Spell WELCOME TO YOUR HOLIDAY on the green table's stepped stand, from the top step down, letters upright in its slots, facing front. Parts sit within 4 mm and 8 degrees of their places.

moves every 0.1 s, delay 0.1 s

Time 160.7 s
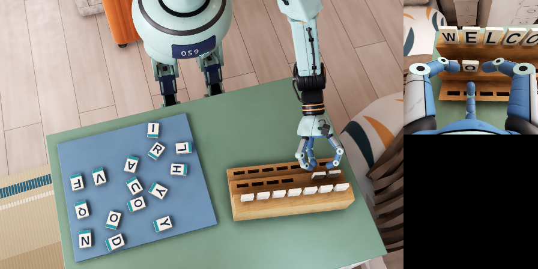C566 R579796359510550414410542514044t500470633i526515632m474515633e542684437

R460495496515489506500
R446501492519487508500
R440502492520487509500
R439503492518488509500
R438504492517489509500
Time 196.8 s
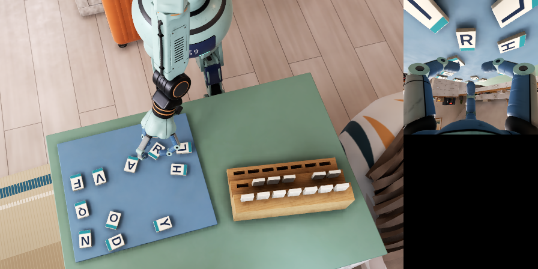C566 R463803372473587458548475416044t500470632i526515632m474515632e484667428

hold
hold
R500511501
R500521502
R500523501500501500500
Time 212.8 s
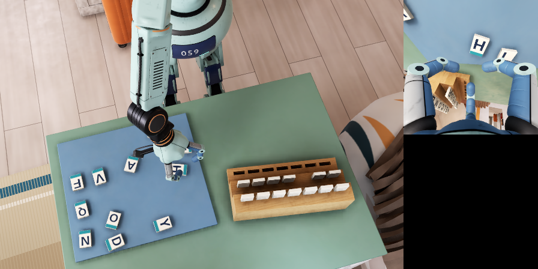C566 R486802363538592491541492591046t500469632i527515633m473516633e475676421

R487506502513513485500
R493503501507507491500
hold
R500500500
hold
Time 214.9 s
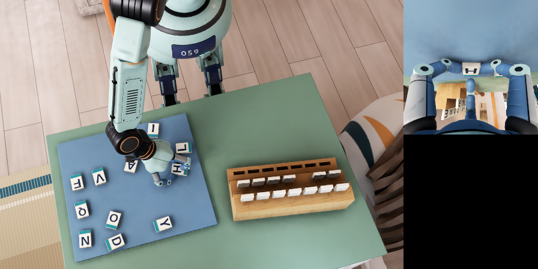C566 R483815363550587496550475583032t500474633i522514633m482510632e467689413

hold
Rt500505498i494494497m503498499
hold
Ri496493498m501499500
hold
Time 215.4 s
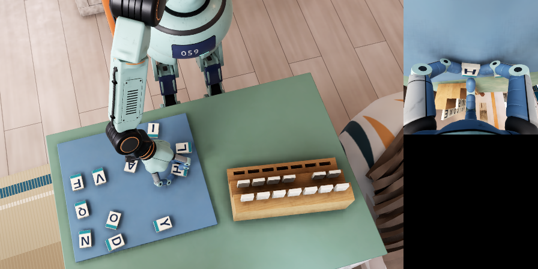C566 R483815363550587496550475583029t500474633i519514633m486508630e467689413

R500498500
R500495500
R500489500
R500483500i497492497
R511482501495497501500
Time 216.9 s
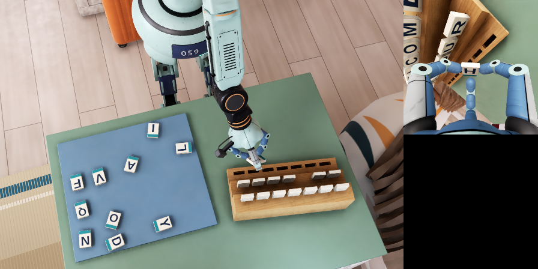C566 R544799366530589466472542586029t500474633i520513633m486508630e509669430

R567496503485477516500
R566497502484479516500
R567498501483480515500
R563499501483481515500
R553501501484484515500
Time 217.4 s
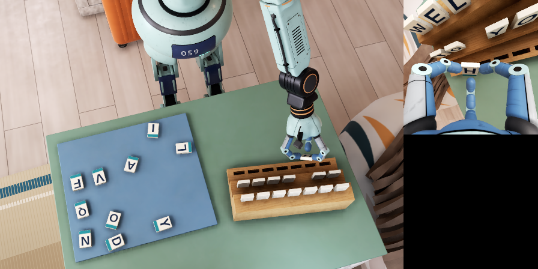C566 R580798367520584450428547551029t500474633i520513633m486508630e531675436

R535506499489490511500
R516514495495496505500
R503514493
R499507495
hold
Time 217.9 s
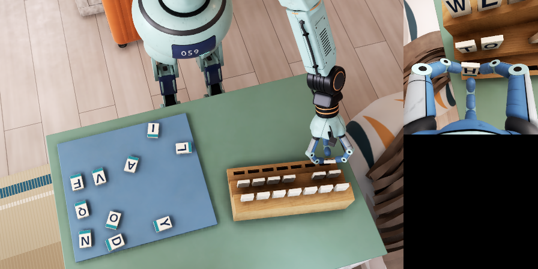C566 R589803365516581443420544540029t500474633i520513633m486508630e540682436

hold
R500507501500497498500
R499513501499495497500
R497512500498496498500
R497507499496499500500
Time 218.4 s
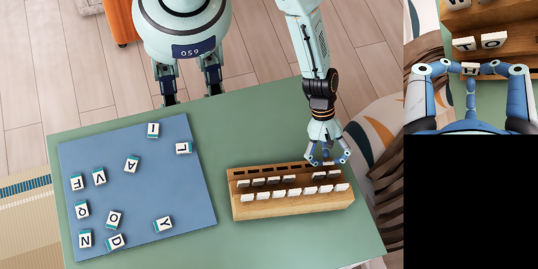C566 R589807366521579443419547535029t500474633i520513634m486508630e540684434

R497505501488500500500
R498504505480500500500
R501505509476499501500
R501505508476499503500
R501503505484499503500
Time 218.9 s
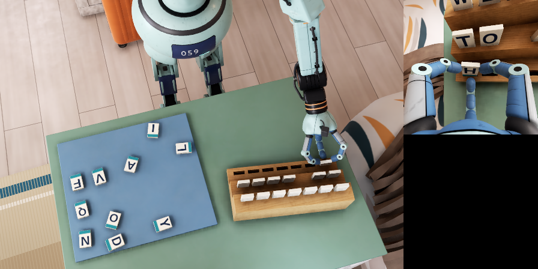C566 R588809368521556420418555516029t500474633i521513634m486508630e548692435

R500501502494500501500
R500501500
hold
R500501501500500501500
R501501503502499505500
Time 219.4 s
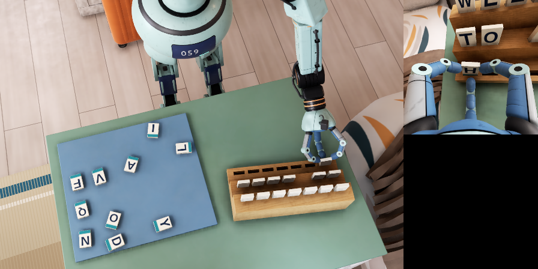C566 R588809368520552417417554514029t500474633i521513634m486508630e550694436

R501503505505499508500
R502503504507500509500
R503502501508501509500t500504498i497495498
R502502500507500507500t500501499i499498499
R501501500505500504500t500499500i501501500m499501500
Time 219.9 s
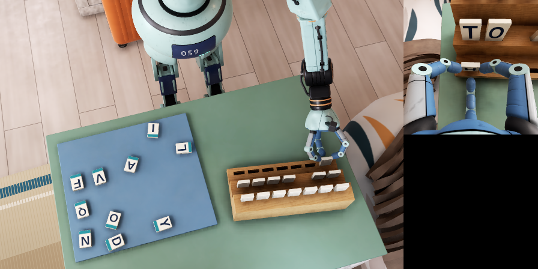C566 R589811370512563424410539518030t500474633i522513634m486508630e550692438

Rt500497500i503502500m497502500
Rt500494500i504503500m495503500
R500500499i504503500m491505502
Rt500498500i502501499m492505502
Rt500501500m493504502
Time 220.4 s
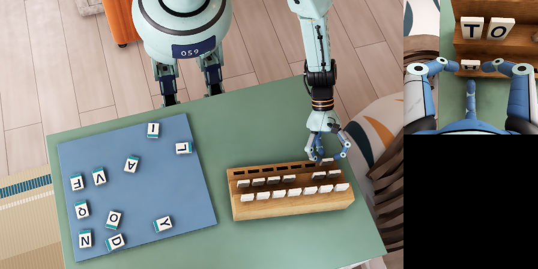C566 R589811370511565425409538519043t500468633i526516634m478513631e550692438

hold
R500499501
R499496504
R499491508
R499482511
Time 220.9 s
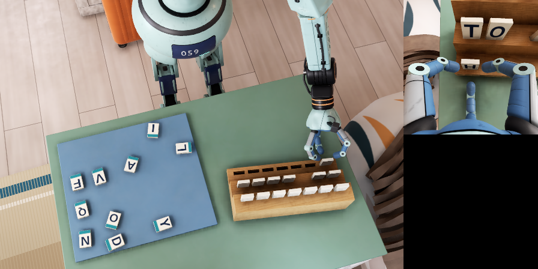C566 R589809371511565425409538519044t500469633i526515633m474515632e549689439

R497476511501499502500t500499500i501500500m498501501
R485478503502493509500
R472483493503486516500
R460486487505481521500
R452486484506478524500
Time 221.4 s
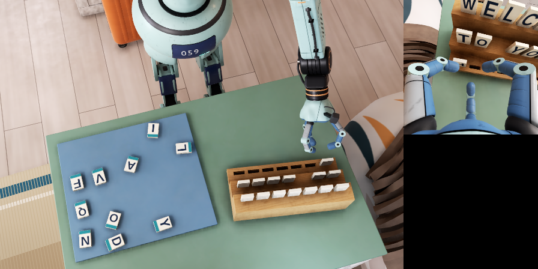C566 R577798371510570430401517502047t500469633i527515633m473516633e538677440

R445487483506477524500
R442489482505478522500
R442491481505479520500
R441493481504479519500
R440495482504480517500
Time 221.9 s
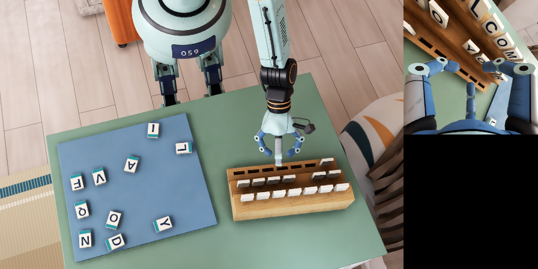C566 R546793361507580440410479461047t500469633i527515633m473516633e518668436

R440496481504481515500
R441497481503481514500
R440499481503481515500
R440501482503481515500
R440503482503481514500
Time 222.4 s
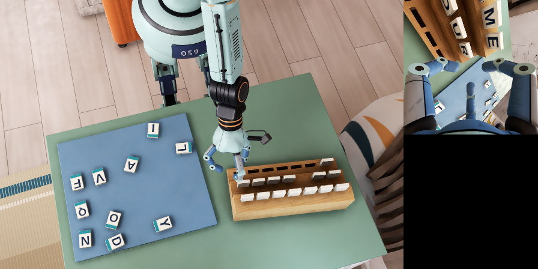C566 R514791350505585448440461430047t500469633i527515633m473516633e500666431

R440504482503480514500
R439504482504479515500
R440506482504478516500
R441508482504477516500
R440509482505476517500
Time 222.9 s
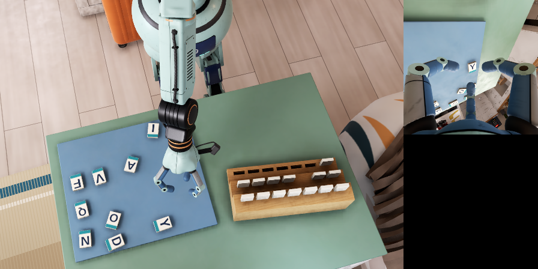C566 R481794340501589455486456411047t500469633i527515633m473516633e485671424

R441509482506474517500
R444510483507473517500
R447511484507472517500
R450513485507471516500
R455513486507471514500
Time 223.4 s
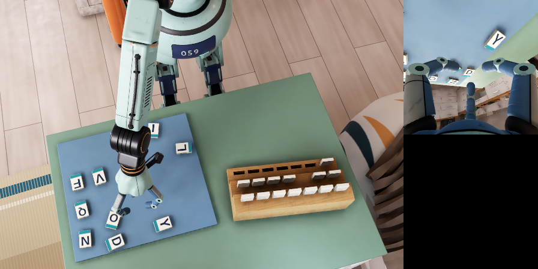C566 R451800330494594465545472415047t500469633i527515633m473516633e472684415

R464512488506474511500
R474510491505480508500
R486505496503489505500
R496502499
R500500500499500500500
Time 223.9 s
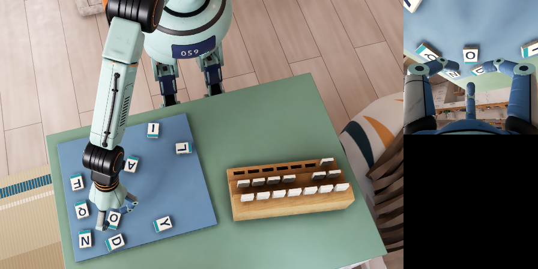C566 R439805326492595471572485432047t500469633i527515633m473516633e465692411

hold
hold
R500511500500499500500
R500521500
R500523500
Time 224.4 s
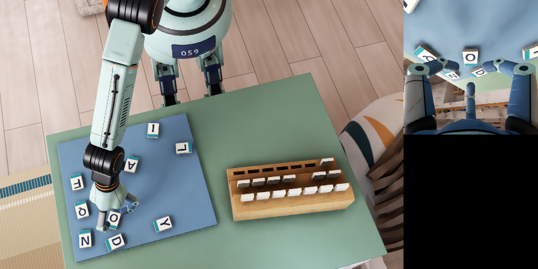C566 R439809327492595470572485433047t500469633i527515633m473516633e465695410

R500520500
R500514500
R500509500
R500504500
hold
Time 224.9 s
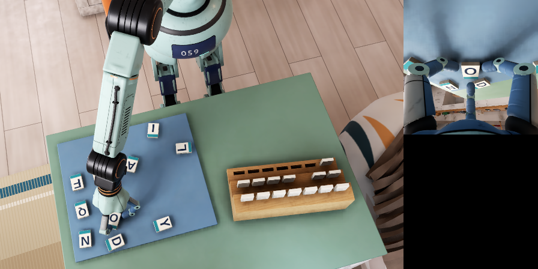C566 R439816327492595470572485433047t500469633i527515633m473516633e464699408

R500500500t500505500i494497500m504497500
Rt500511500i491495500m510494500
Ri495497500
Rt500502499m505497499
Rt500500498i497497498
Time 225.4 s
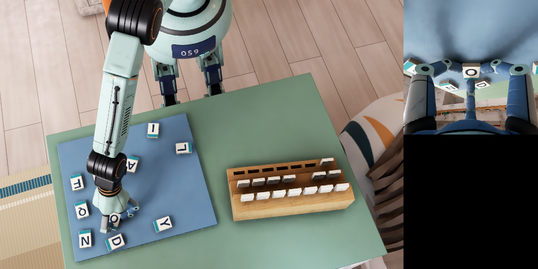C566 R439816327492595470572484433033t500476634i522515634m481511633e464699408

Rt500502497i494494496m502499497
Rt500504497i493494496m504498497
Rt500505498
Rt500506498
hold
